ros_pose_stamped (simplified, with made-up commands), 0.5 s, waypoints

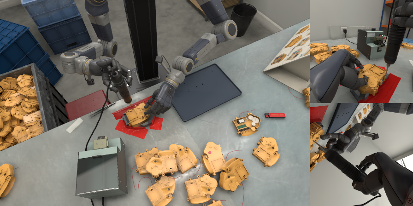R 464 -201 202, 96 28 5, -28 96 1, 38, tips 20 22 124, 23 76 125, 7 73 126, -10 43 56, -22 42 51. L 504 -131 55, 5 -75 -66, -91 24 -34, 12, tips 15 -27 124, 15 -66 125, 6 -43 74, -10 -41 67, -21 -39 60. Base. Camera 883 -178 738, -50 11 -86, 28 96 -4
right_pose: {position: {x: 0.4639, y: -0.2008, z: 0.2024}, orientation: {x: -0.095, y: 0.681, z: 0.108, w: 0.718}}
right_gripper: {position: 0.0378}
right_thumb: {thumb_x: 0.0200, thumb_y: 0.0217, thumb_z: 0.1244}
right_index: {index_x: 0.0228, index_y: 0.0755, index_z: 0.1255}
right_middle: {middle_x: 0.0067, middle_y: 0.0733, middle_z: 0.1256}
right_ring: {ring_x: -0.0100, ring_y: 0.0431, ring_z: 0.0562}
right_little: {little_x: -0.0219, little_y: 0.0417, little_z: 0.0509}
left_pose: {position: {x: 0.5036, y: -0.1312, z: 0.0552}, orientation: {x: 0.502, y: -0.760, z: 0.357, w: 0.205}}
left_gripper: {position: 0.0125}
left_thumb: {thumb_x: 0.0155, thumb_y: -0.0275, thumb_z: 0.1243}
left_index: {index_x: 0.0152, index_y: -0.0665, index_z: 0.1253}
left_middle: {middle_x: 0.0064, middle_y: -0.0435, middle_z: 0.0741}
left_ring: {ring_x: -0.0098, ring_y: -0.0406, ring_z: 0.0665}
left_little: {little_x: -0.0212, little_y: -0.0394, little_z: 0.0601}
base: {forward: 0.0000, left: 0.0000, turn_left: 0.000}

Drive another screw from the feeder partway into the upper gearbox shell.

right_pose: {position: {x: 0.5088, y: -0.2576, z: 0.2606}, orientation: {x: -0.094, y: 0.680, z: 0.108, w: 0.719}}
right_gripper: {position: 0.0232}
right_thumb: {thumb_x: 0.0160, thumb_y: 0.0317, thumb_z: 0.1224}
right_index: {index_x: 0.0227, index_y: 0.0704, index_z: 0.1244}
right_middle: {middle_x: 0.0063, middle_y: 0.0675, middle_z: 0.1237}
right_ring: {ring_x: -0.0102, ring_y: 0.0432, ring_z: 0.0559}
right_little: {little_x: -0.0214, little_y: 0.0414, little_z: 0.0512}
left_pose: {position: {x: 0.5041, y: -0.1316, z: 0.0512}, orientation: {x: 0.503, y: -0.761, z: 0.355, w: 0.203}}
left_gripper: {position: 0.0182}
left_thumb: {thumb_x: 0.0096, thumb_y: -0.0214, thumb_z: 0.1250}
left_index: {index_x: 0.0152, index_y: -0.0662, index_z: 0.1248}
left_middle: {middle_x: 0.0065, middle_y: -0.0433, middle_z: 0.0740}
left_ring: {ring_x: -0.0099, ring_y: -0.0408, ring_z: 0.0664}
left_little: {little_x: -0.0211, little_y: -0.0394, little_z: 0.0601}
base: {forward: -0.0001, left: 0.0000, turn_left: 0.000}
